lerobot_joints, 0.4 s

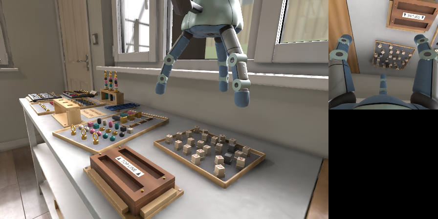R joints 17 16 98 3 56 -84, 450 -135 963, 0 0 -100, 41 91 0, 142, tips 0 -82 147, 71 41 147, -71 41 147. Torso joints 212. Base. Camera 183 -297 1003, 69 68 -25, 71 -71 2
{"j1.pos": 16.6, "j2.pos": 16.1, "j3.pos": 98.1, "j4.pos": 3.4, "j5.pos": 56.2, "j6.pos": -84.0, "grip.pos": 100, "thumb_x.pos": 0.0, "thumb_y.pos": -81.8, "thumb_z.pos": 146.7, "index_x.pos": 70.7, "index_y.pos": 40.8, "index_z.pos": 146.7, "middle_x.pos": -70.7, "middle_y.pos": 40.8, "middle_z.pos": 146.7, "t1.pos": 212.2, "forward.pos": 0.0, "left.pos": 0.0, "turn_left.pos": 0.0}

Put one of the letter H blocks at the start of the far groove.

{"j1.pos": 8.5, "j2.pos": 24.5, "j3.pos": 90.1, "j4.pos": 2.4, "j5.pos": 55.3, "j6.pos": -67.4, "grip.pos": 100, "thumb_x.pos": 0.0, "thumb_y.pos": -81.8, "thumb_z.pos": 146.7, "index_x.pos": 70.7, "index_y.pos": 40.7, "index_z.pos": 146.8, "middle_x.pos": -70.7, "middle_y.pos": 40.7, "middle_z.pos": 146.8, "t1.pos": 212.1, "forward.pos": 0.0, "left.pos": 0.0, "turn_left.pos": 0.0}
